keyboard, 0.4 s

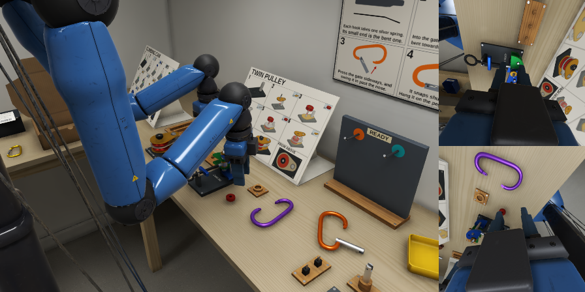R 38 511 739, 7 100 6, -32 8 -95, 39. L -44 505 960, 2 100 1, 83 -3 56, 27. Base. Camera 652, -2 49 87, 100 4 0

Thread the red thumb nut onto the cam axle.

R> a6 f6 w16 k2 q27 l1 L> a70 w52 i1 l2
